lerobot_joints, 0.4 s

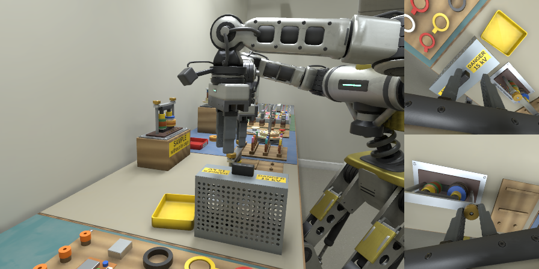R joints 104 24 -103 96 -78 82 77, 438 -61 134, 0 0 -100, -12 -99 0, 25. L joints 106 25 -103 56 106 -93 -151, 578 210 199, 0 0 -100, 1 -100 0, 36. Torso joints 320. Base. Camera 739 704 335, -22 -95 -22, -98 22 2
{"right_j1.pos": 104.2, "right_j2.pos": 23.6, "right_j3.pos": -102.7, "right_j4.pos": 96.0, "right_j5.pos": -77.6, "right_j6.pos": 81.9, "right_j7.pos": 77.3, "right_grip.pos": 23, "left_j1.pos": 106.2, "left_j2.pos": 25.4, "left_j3.pos": -103.4, "left_j4.pos": 55.8, "left_j5.pos": 105.6, "left_j6.pos": -93.0, "left_j7.pos": -150.5, "left_grip.pos": 32, "t1.pos": 319.8, "forward.pos": 0.0, "left.pos": 0.0, "turn_left.pos": 0.0}

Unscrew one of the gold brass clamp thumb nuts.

{"right_j1.pos": 101.2, "right_j2.pos": 24.1, "right_j3.pos": -98.6, "right_j4.pos": 96.0, "right_j5.pos": -80.2, "right_j6.pos": 85.1, "right_j7.pos": 22.8, "right_grip.pos": 0, "left_j1.pos": 106.3, "left_j2.pos": 25.5, "left_j3.pos": -103.4, "left_j4.pos": 55.9, "left_j5.pos": 105.6, "left_j6.pos": -93.0, "left_j7.pos": -150.5, "left_grip.pos": 32, "t1.pos": 319.8, "forward.pos": 0.1, "left.pos": 0.1, "turn_left.pos": 0.0}
